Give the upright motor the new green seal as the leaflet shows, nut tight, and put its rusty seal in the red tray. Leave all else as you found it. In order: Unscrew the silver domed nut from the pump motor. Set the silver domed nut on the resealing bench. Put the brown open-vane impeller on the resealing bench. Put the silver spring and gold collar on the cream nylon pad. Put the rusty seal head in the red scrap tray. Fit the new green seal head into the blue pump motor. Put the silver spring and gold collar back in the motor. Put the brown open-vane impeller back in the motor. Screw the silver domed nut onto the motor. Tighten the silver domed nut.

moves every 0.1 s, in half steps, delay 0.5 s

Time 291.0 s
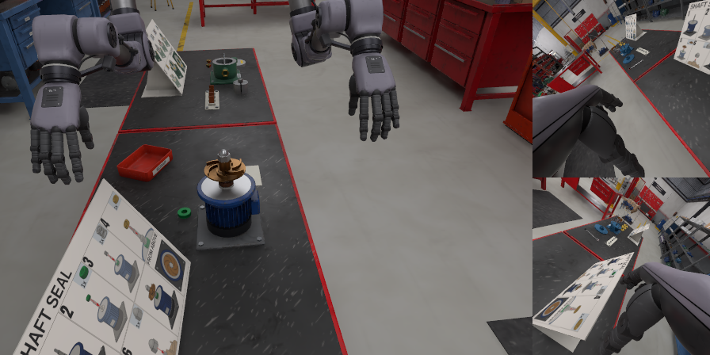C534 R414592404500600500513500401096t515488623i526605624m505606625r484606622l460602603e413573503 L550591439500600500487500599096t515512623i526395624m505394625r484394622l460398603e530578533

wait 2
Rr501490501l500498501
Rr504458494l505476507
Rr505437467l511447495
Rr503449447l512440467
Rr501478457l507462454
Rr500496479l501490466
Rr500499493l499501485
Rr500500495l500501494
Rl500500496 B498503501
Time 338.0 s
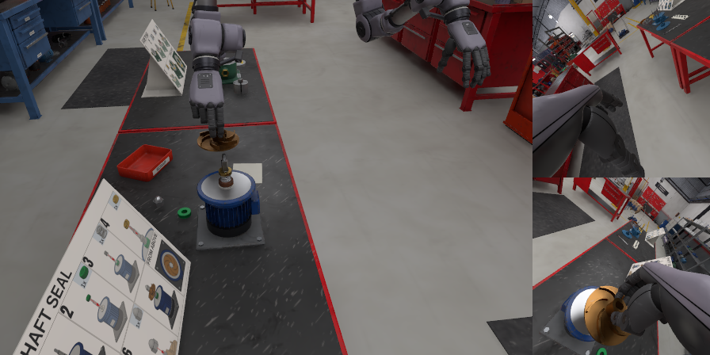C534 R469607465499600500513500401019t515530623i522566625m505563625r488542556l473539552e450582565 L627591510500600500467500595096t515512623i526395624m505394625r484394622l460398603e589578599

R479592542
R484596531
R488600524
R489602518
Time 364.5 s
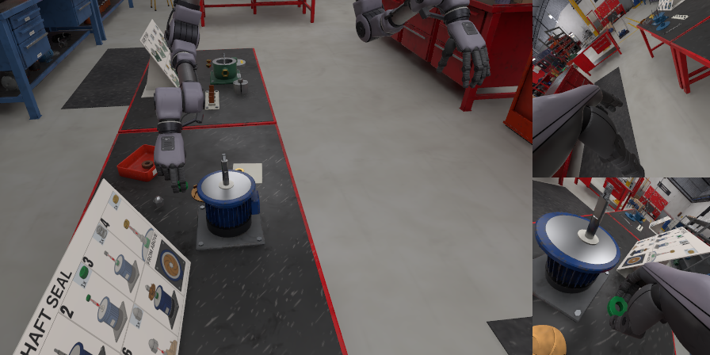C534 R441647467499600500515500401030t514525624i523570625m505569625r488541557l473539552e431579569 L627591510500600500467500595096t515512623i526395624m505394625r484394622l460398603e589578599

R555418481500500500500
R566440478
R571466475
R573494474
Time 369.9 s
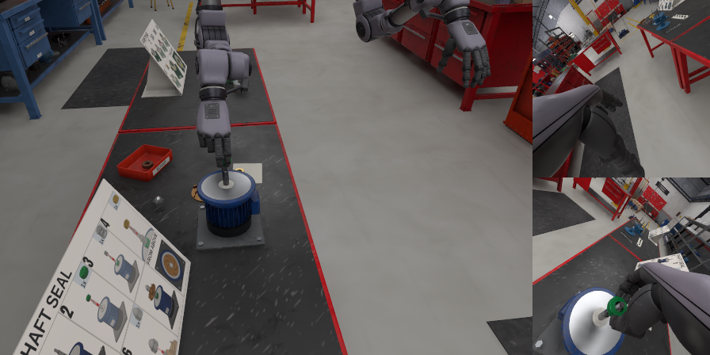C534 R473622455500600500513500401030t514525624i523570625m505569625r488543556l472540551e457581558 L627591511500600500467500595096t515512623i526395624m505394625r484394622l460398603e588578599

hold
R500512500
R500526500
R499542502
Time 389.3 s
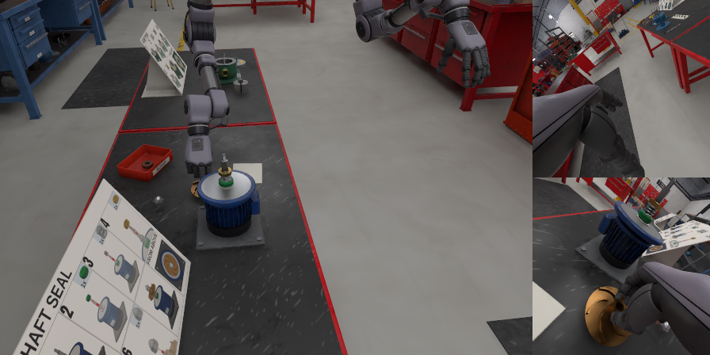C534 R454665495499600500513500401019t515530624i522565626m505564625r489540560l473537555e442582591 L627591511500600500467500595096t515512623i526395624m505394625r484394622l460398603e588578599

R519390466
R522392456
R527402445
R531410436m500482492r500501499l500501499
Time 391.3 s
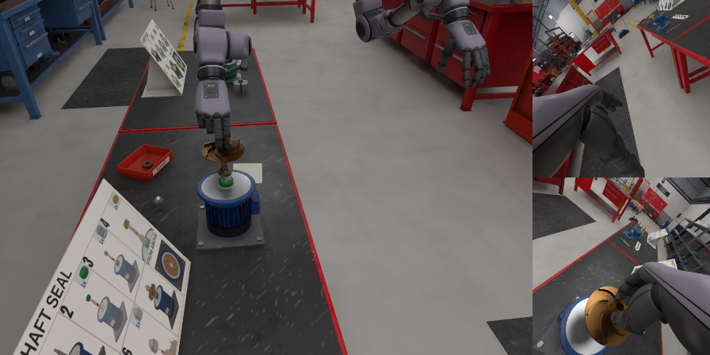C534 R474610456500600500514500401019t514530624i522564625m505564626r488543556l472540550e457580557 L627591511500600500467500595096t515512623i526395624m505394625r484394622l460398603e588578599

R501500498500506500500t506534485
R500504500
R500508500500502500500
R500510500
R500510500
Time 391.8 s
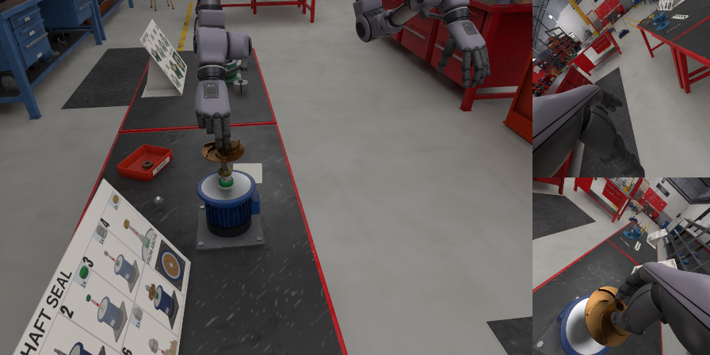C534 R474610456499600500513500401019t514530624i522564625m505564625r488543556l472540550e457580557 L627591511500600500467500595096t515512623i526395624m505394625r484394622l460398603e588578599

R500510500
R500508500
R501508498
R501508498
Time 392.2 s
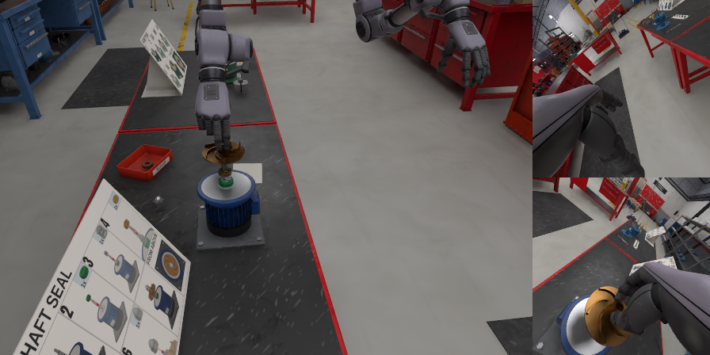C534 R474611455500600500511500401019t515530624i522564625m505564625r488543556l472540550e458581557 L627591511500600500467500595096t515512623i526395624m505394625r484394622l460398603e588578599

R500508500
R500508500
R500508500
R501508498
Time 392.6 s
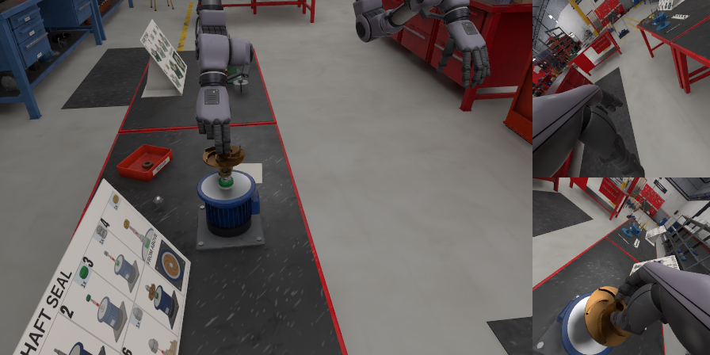C534 R474614456500600500511500401019t515530624i522564625m505564625r488543556l472540550e458581558 L627591511500600500467500595096t515512623i526395624m505394625r484394622l460398603e588578599

R500510500
R500510500
R500510500
R500510500
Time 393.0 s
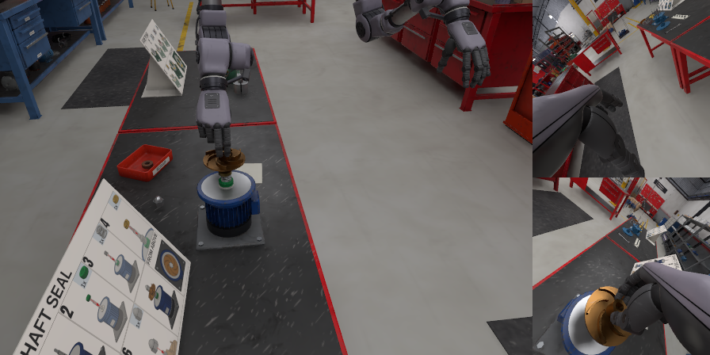C534 R474616456500600500511500401019t515530624i522564625m505564625r488543556l472540550e458581558 L627591511500600500467500595096t515512623i526395624m505394625r484394622l460398603e588578599

R500508500
R500510500
R500510500
R500510500
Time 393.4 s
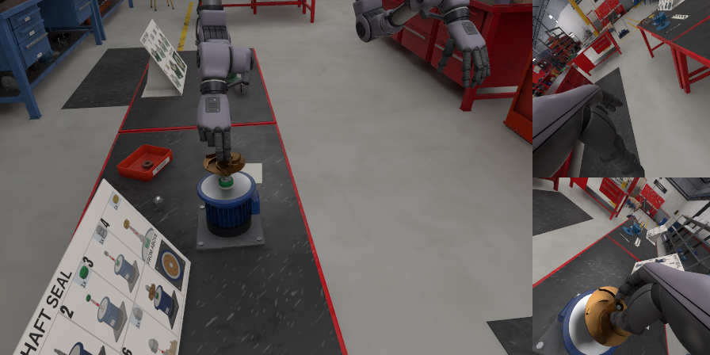C534 R474619455500600500511500401019t515530624i522564625m505564625r488543556l472540550e458581558 L627591510500600500467500595096t515512623i526395624m505394625r484394622l460398603e588578599

R500508500
R500506500
R500502500
hold
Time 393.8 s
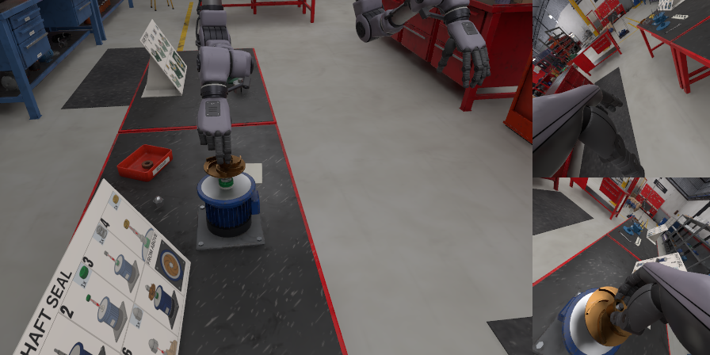C534 R474621455500600500511500401019t515530624i522564625m505564625r488543556l472540550e458581559 L627591510500600500467500595096t515512623i526395624m505394625r484394622l460398603e588578599

hold
R500502500t502519494i499490497m500491497
Rt500499500i500499500m500499500
Ri500501500m500501500
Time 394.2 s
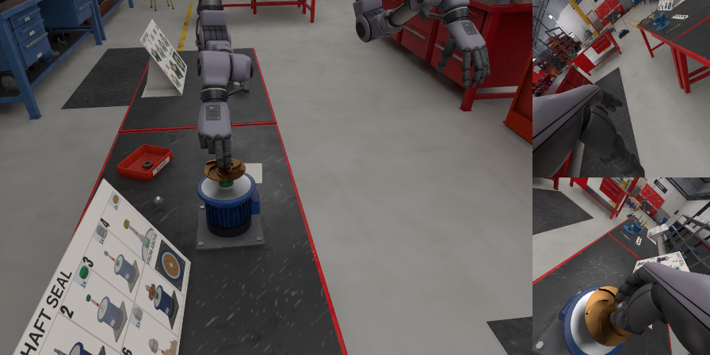C534 R474623455500600500511500401019t515530624i522564625m505564625r488543556l472540550e458581559 L627591510500600500467500595096t515512623i526395624m505394625r484394622l460398603e588578599

hold
Rt500501500i500501500m500501500
R500500500t500500499i500501500m500501500
R500486500t500496500i500505500m500505500
R500468500t500492499i501509499m500509499r500498505l500499504
R500452500t500490500i501510499m500511499r500499505l501497505
R498446499t500493500i501506500m500506500r500499505l501498506
R491450504500498500500r500499505l500499505
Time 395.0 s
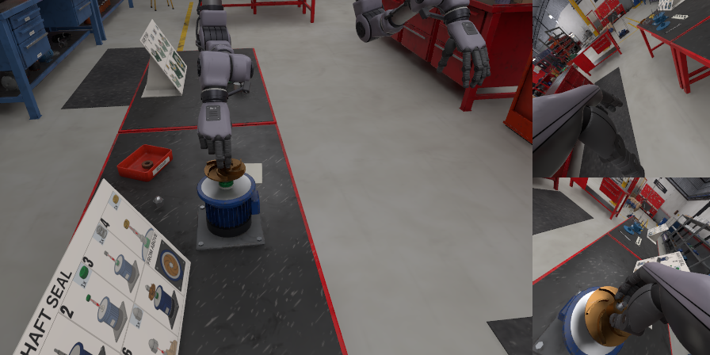C534 R474623455500600500511500401023t515527624i522566626m505566626r488543556l472540550e458581559 L627591510500600500467500595096t515512623i526395624m505394625r484394622l460398603e588578599

R479464509t500499500r500499505l500500504
R461486517500496500500r500499504
R446510523500496500500
R432534530502494501500
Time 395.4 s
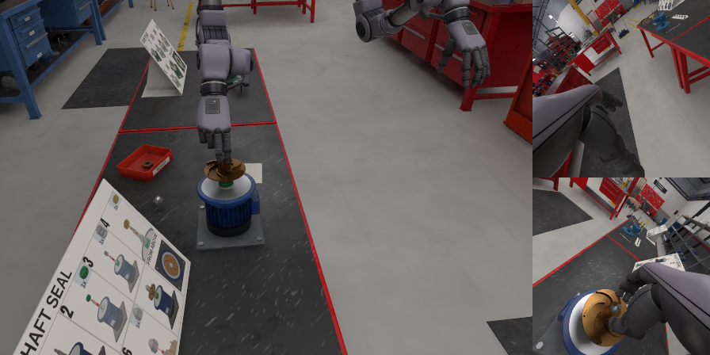C534 R474618456500600500511500401039t515520624i523574625m505574625r488541559l473539554e458581559 L627591510500600500467500595096t515512623i526395624m505394625r484394622l460398603e588578599

R425552534502494501500
R421562535500492500500
R421568535500492500500
R423572534501492498500
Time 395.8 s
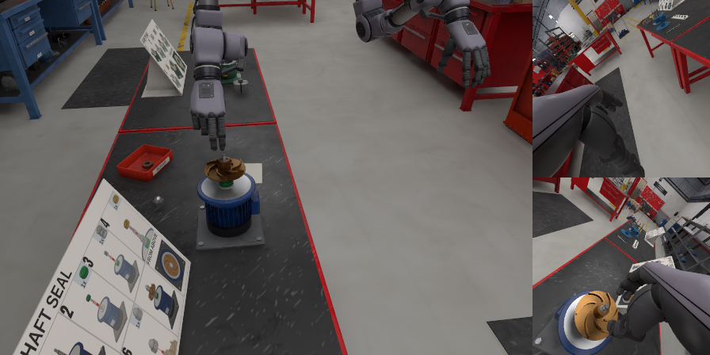C534 R470610457500600500512500401045t515517624i523577625m505577625r489540565l473537559e452581559 L627591510500600500467500595096t515512623i526395624m505394625r484394622l460398603e589578599

R428572531501494498500
R427576533498494499500
R430576531498494499500
R432576530500492500500
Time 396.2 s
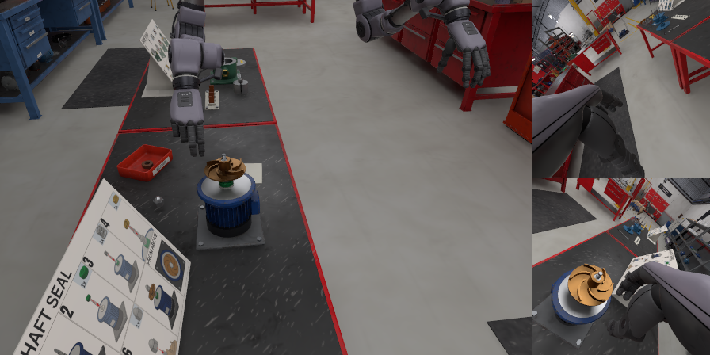C534 R455620464499600501517501401045t515517624i523577625m505577625r489540566l473537559e434580567 L627591510500600500467500595096t515512623i526395624m505394625r484394622l460398603e589578599

R435576528500492500500
R442572526500494500500
R448568526500496500500
R458556518499496502500
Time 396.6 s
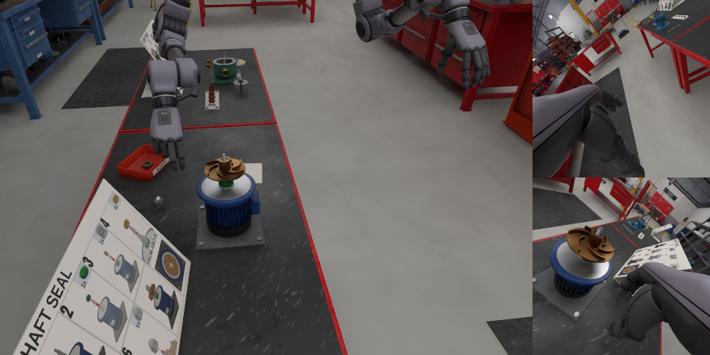C534 R439635471500600501522501402045t515517624i523577625m505577625r489540566l473537559e420575573 L627591510500600500467500595096t515512623i526395624m505394625r484394622l460398603e589578599

R468546512499496502500
R481534508
R491522504500498500500
R498510501
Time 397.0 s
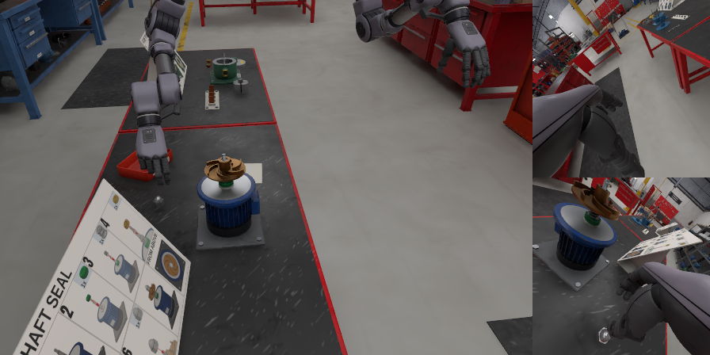C534 R426651477500600501527501404045t515517624i523577625m505577625r489540566l473537559e415573575 L627591510500600500467500595096t515512623i526395624m505394625r484394622l460398603e588578599

R498504499
hold
hold
hold
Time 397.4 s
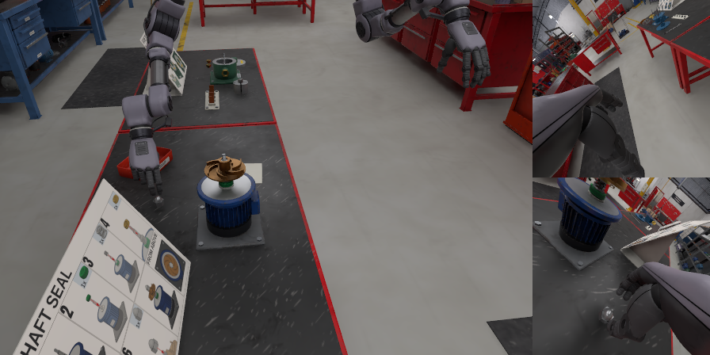C534 R419661480499600500529501404045t515517624i523577625m505577625r489540566l473537559e415573573 L627591510500600500467500595096t515512623i526395624m505394625r484394622l460398603e588578599

R499514502
R499530502
R502542501
R502544499
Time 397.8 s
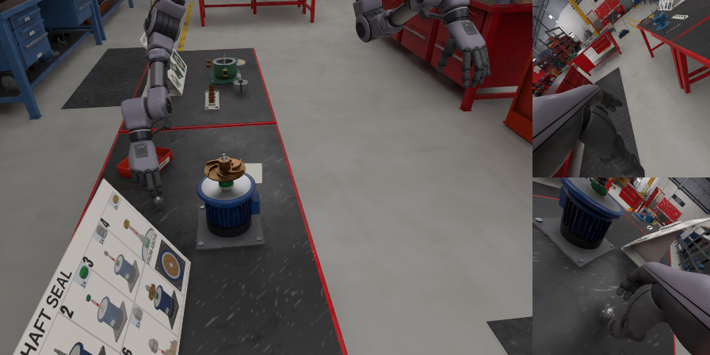C534 R418662480499600501530501405045t515517624i523577625m505577625r489540566l473537559e416573572 L627591510500600500467500595096t515512623i526395624m505394625r484394622l460398603e588578599

R500538500
R500524500
R500512500
hold
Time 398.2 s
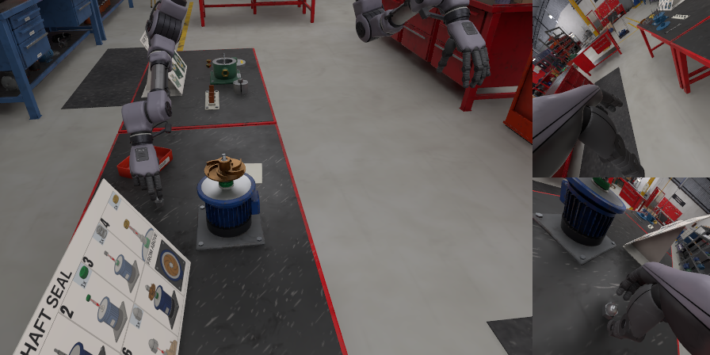C534 R418667480499600501530501405045t515517624i523577625m505577625r489540566l473537559e418574570 L627591510500600500467500595096t515512623i526395624m505394625r484394622l460398603e588578599

hold
hold
Rt500501501i500498500m500498500
Rt500505501i499495500m500495500
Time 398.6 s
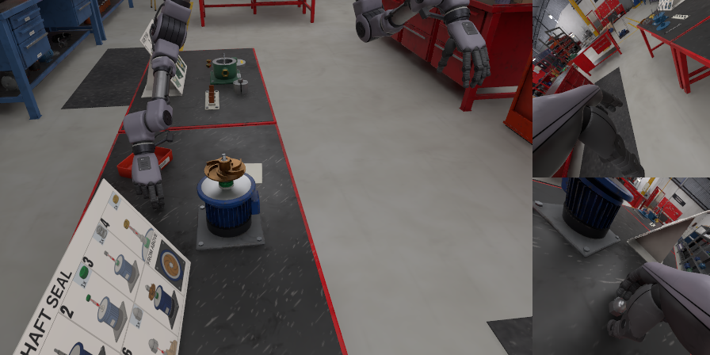C534 R418673480500600501530501405045t515517624i523577625m505577625r489540566l473537559e422575565 L627591510500600500467500595096t515512623i526395624m505394625r484394622l460398603e588578599

Rt500508500i499492500m500491500
Rt500511500i499490500m500490500
Rt500510500i499495500m500495500
Rt500504500i499494500m500502500
Rt501507498i500495499m500495498
Rt503525491i499486496m500486495r500500498l500500498
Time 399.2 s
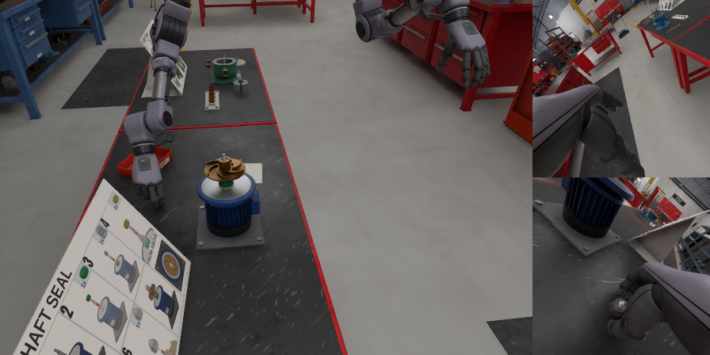C534 R418674480499600501530501405041t515518625i523575625m505574625r489540566l473537559e423575565 L627591510500600500467500595096t515512623i526395624m505394625r484394622l460398603e588578599

Rt505541480i498478491m500478490r500500497
Rt506545475i498475489m500478489l500500497
R500496500i498474489m500477489r500500497
R500484500t507540479i498476490m500478490r500500497l500500498
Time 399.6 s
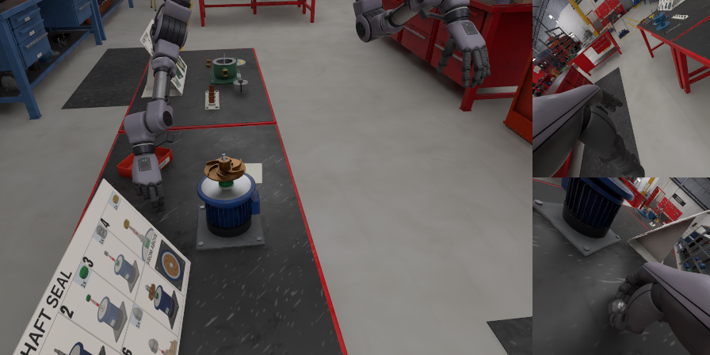C534 R418674480499600501530501405025t515527625i522567626m505567626r489540566l473537559e423575565 L627591510500600500467500595096t515512623i526395624m505394625r484394622l460398603e588578599

R500468500t508533485i498479492m500481492l500500498
R505446497500502500500t507526490i499484495m500485494r500500497l500500498
R512426495500504500500t507522493i499487496m500487495l500501498
R524412488500506500500t506521493m500488495r500501497l500501498
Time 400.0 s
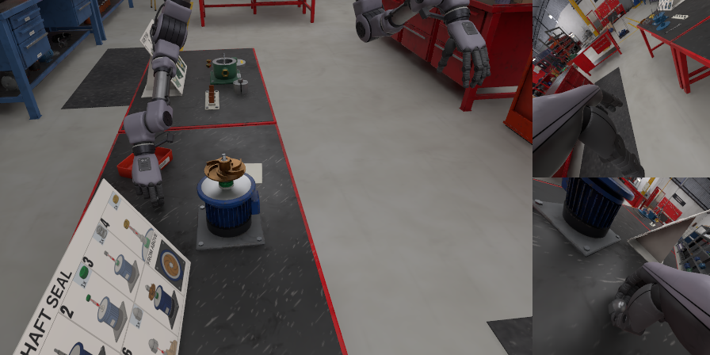C534 R418674480499600501530501405019t513530624i522565625m505565625r489540563l473537557e423575565 L627591510500600500467500595096t515512623i526395624m505394625r484394622l460398603e588578599

R535408484500506500500m500489496l500501498
R545408479498506499500t503521493m500490496r500501498l500501498
R552412476500506500500t502523492i499486496r500501499
R559418472501506498500t503527490i499484495m500488495r500501499l500501499
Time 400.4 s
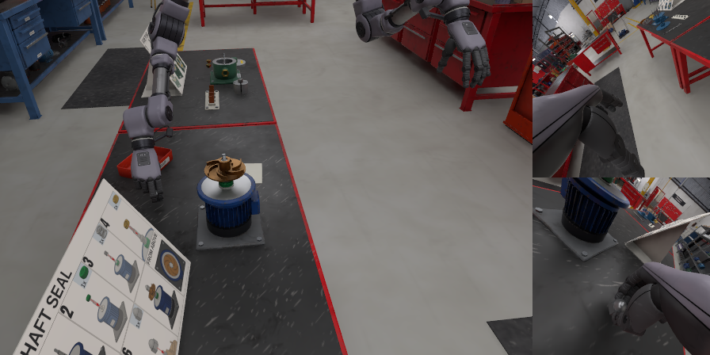C534 R418669480499600501530501405019t513530624i522565625m505565625r489540560l473537555e419574569 L627591510500600500467500595096t515512623i526395624m505394625r484394622l460398603e588578599

R566420470501506498500t503529489i499483494m500487494r500501499l500501499
R570424469
R572430469500504500500t504528489
R575434466500506500500
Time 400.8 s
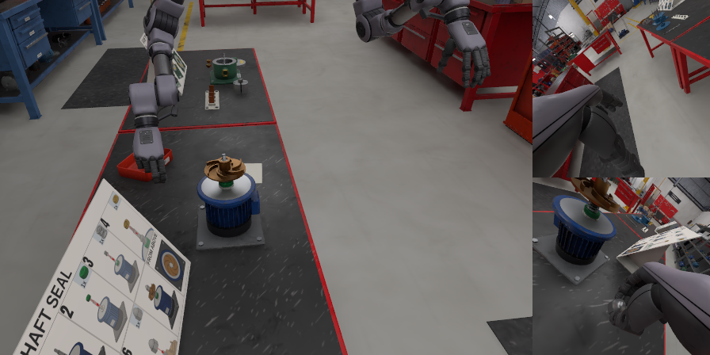C534 R425648477499600500525500403020t516529624i522565625m505564625r488541557l473539552e414572576 L627591510500600500467500595096t515512623i526395624m505394625r484394622l460398603e589578599

R579436465500506500500
R580442463500506500500
R584446464500506500500
R579458465
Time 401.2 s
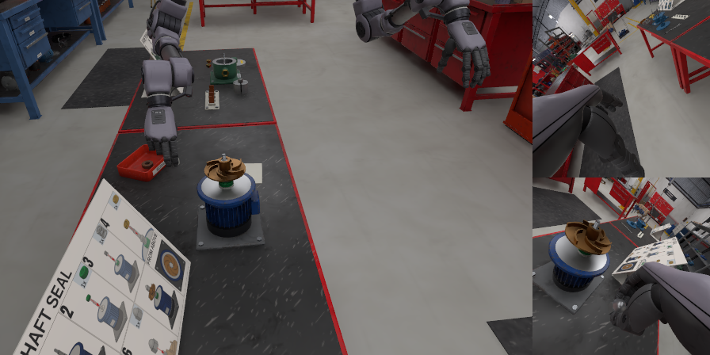C534 R438632471499600500521500402020t515529624i522565625m505564625r488543556l472540551e418574574 L627591510500600500467500595096t515512623i526395624m505394625r484394622l460398603e588578599

R573468467500504500500
R561484472t504527490i499484495
R549498480500502500500
R530508487500502500500
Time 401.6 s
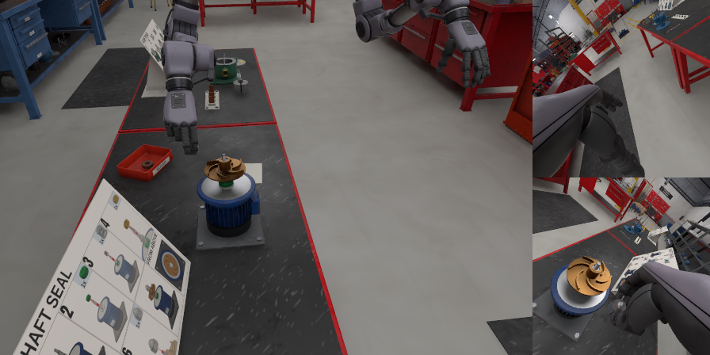C534 R454618464499600500517500401020t515529624i522565625m505564625r488543556l472540551e433579567 L627591510500600500467500595096t515512623i526395624m505394625r484394622l460398603e588578599

R514512493
R504510499t504525491i499485495m500488495
hold
Rt504524491
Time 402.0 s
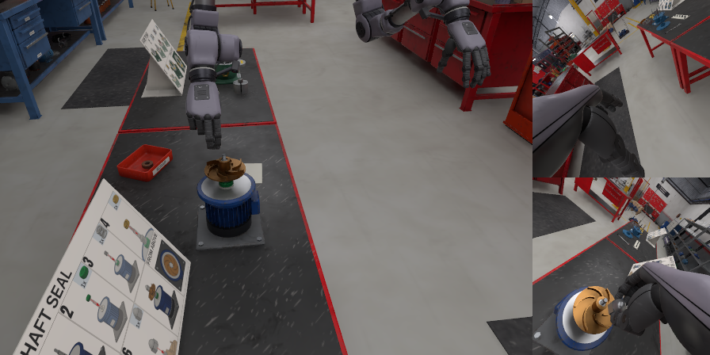C534 R470612457500600500514500401020t515529624i522565625m505564625r488543556l472540551e452581559 L627591510500600500467500595096t515512623i526395624m505394625r484394622l460398603e588578599

R501500498m500489495
hold
hold
R498500499t503525491m500488495
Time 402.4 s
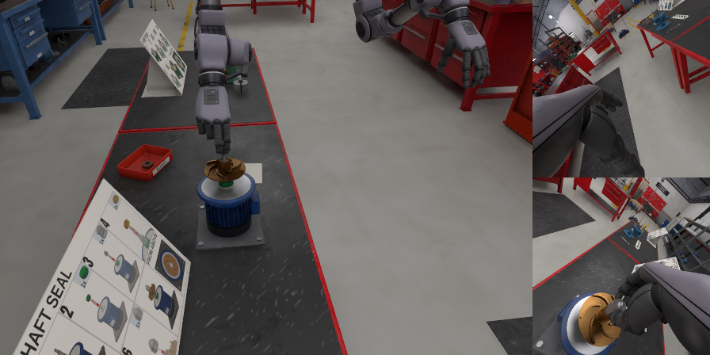C534 R474614456499600500513500401020t515529624i522565626m505564625r488543556l472540551e457581558 L627591510500600500467500595096t515512623i526395624m505394625r484394622l460398603e588578599

R497500497
R495502495
R495506497
R496510499
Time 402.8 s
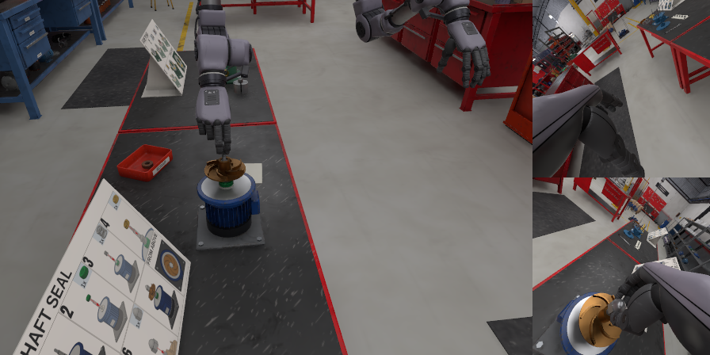C534 R474614455500600500513500401020t515529624i522565626m505564625r488543556l472540551e457581558 L627591510500600500467500595096t515512623i526395624m505394625r484394622l460398603e588578599

R500512500
R500512500
R500512500
R500498500
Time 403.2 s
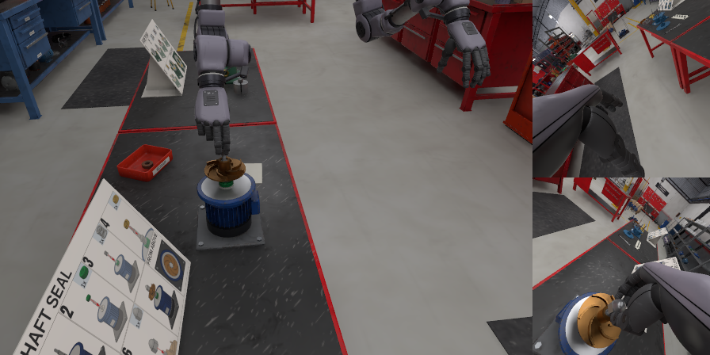C534 R473614455500600500513500401020t515529624i522565626m505564625r488543556l472540551e456581557 L627591510500600500467500595096t515512623i526395624m505394625r484394622l460398603e588578599

hold
R500500500
hold
hold
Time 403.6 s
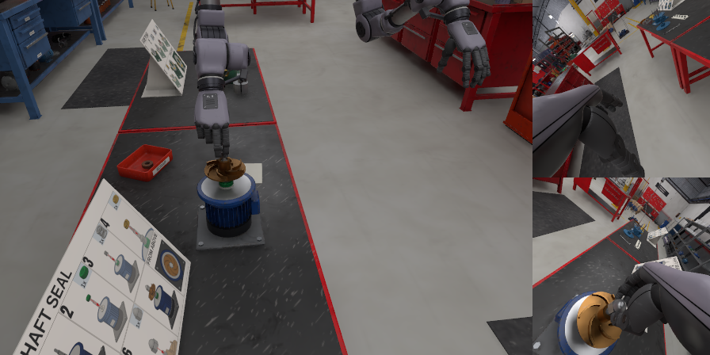C534 R473616455500600500513500401020t514529624i522565625m505563625r488543556l472540551e456581557 L627591510500600500467500595096t515512623i526395624m505394625r484394622l460398603e588578599

hold
Rt504527490i499485495m500488495
R501502498
hold
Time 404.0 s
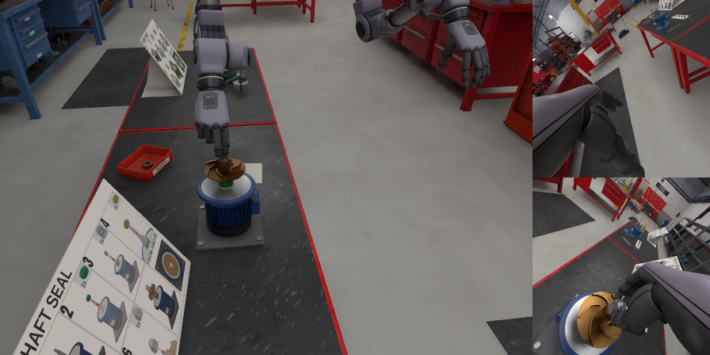C534 R473616455500600500513500401020t514529624i522564625m505563625r488543556l472540551e456581557 L627591510500600500467500595096t515512623i526395624m505394625r484394622l460398603e588578599

R502504499
R504504501
R503502505
R500504506
R498504506
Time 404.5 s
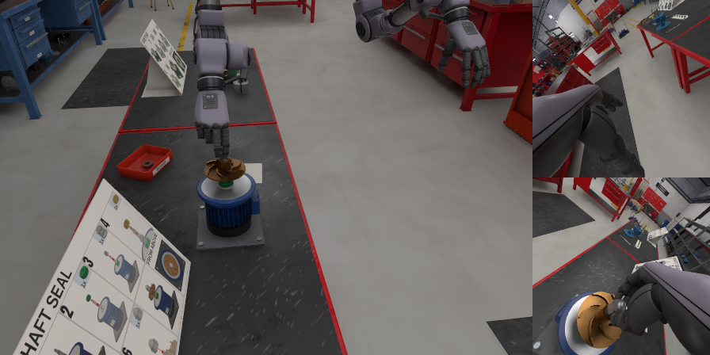C534 R473616454500600500513500401019t514529624i522564625m505563625r488543556l472540551e456581557 L627591510500600500467500595096t515512623i526395624m505394625r484394622l460398603e588578599

R497502503
R494498498
R495500497
R497502495
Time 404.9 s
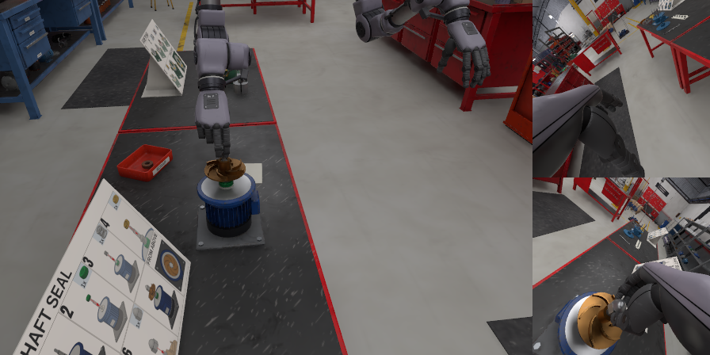C534 R473616455500600500513500401019t514529624i522565625m505563625r488543556l472540551e457581557 L627591510500600500467500595096t515512623i526395624m505394625r484394622l460398603e588578599

R499504496
R502504494t504526491m500489495
hold
R501498498
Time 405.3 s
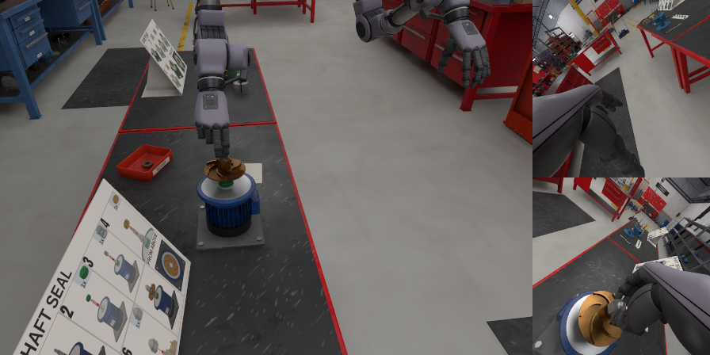C534 R473616455500600500513500401019t515529624i522565625m505563625r488543556l472540551e456581558 L627591510500600500467500595096t515512623i526395624m505394625r484394622l460398603e588578599

R500498500t504525491i499486495m500491495
hold
hold
R500500500500516500500t503527491i499485495m500490496
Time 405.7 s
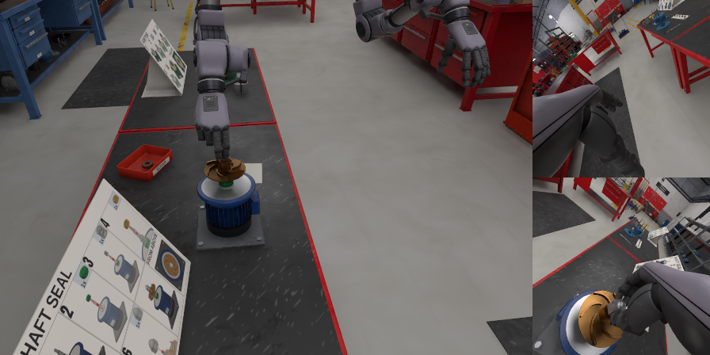C534 R473617455500600501513501401019t515529624i522564625m505562625r488543556l472540551e456581557 L627591511500600500467500595096t515512623i526395624m505394625r484394622l460398603e588578599

R502500501500534500500t504529489i499484494m500489495
R502500501500550500500m500488495
R502502501499560502500m500488495
R504504501499570502500t504528489
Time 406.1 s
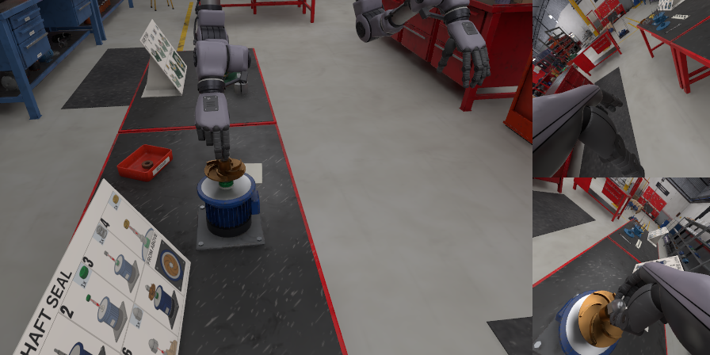C534 R473617455500600500513500401019t515529624i522564625m505562624r488543556l472540551e456581558 L627591510500600500467500595096t515512623i526395624m505394625r484394622l460398603e588578599

R504504499499574502500
R504502499500572500500
R504502499500562500500t504527490i499485495m500490496
R504502499500538500500
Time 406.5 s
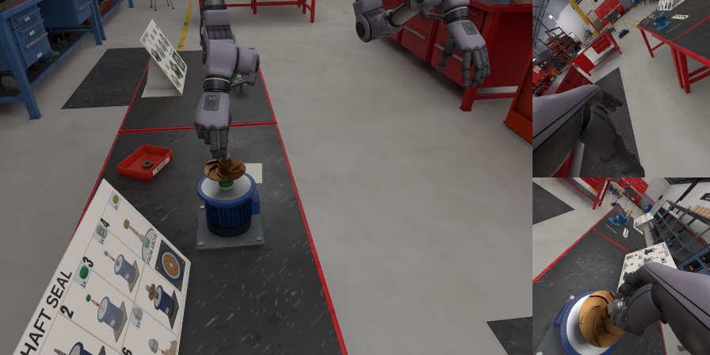C534 R473617455500600500487500401019t515529624i522565625m505562624r488543556l472540551e461581558 L627591510500600500467500595096t515512623i526395624m505394625r484394622l460398603e588578599

hold
Rt506526491
hold
Rt505519494i499489497m500493497
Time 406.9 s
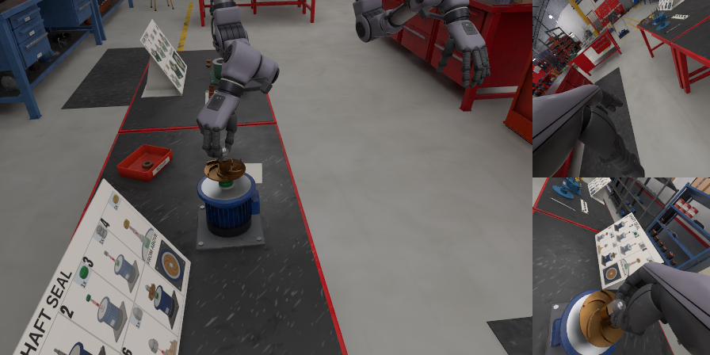C534 R473618455500600500441500420019t514529624i522564625m505562624r488543556l472540551e472579555 L627591510500600500467500595096t515512623i526395624m505394625r484394622l460398603e588578599

R502502499t501507498i500496499m500497499
Rt499500500i500501500m500501500
R501502496t500499500
R499502496i500501500m500501500
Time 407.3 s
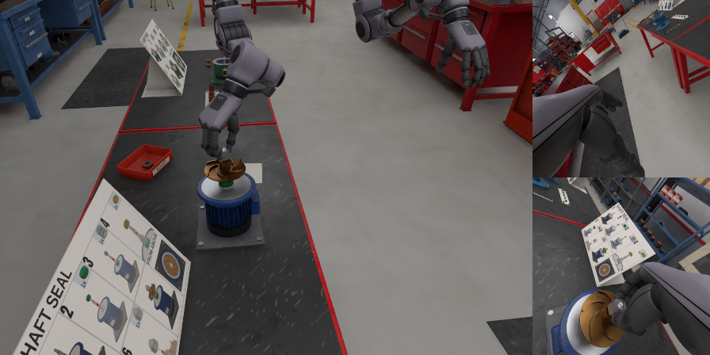C534 R473618455499600500432500427019t513529624i522564625m505562624r488543556l472540551e474577553 L627591510500600500467500595096t515512623i526395624m505394625r484394622l460398603e588578599

R497502495t501500500i500501500m500501500
R498500493500498500500t501498500i500503500m500503500
R504500485500486500500t502495500i501507500m500508500r500499503l500499502
R510500476500474500500t503493499i501508500m500509500r500498506l500499504
R507500467500468500500t504495499r500498508l500499504
